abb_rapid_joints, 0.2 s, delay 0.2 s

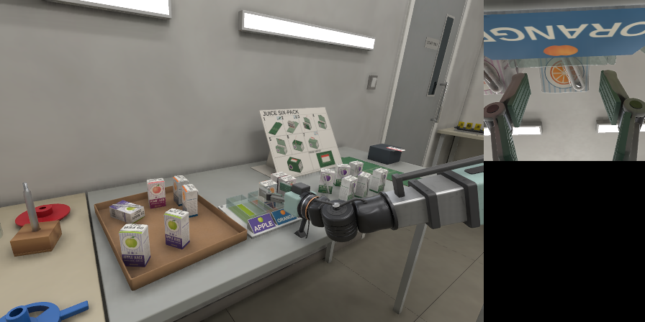R joints 39 70 43 44 -102 -52 -67, 452 -551 80, 1 -100 -6, 100 1 0, 68. Torso joints 641. Base. Camera 906 -25 386, -52 -80 -31, -84 53 3
MoveAbsJ [39.0,70.0,43.0,43.7,-101.8,-51.6,-67.1], vmax, fine, tool0;
g_MoveTo 67.8;
Set_torso [641.0];
Set_base [0.0,0.0,0.0];

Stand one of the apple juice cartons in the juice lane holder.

MoveAbsJ [39.1,75.2,36.7,37.3,-93.9,-49.2,-74.3], vmax, fine, tool0;
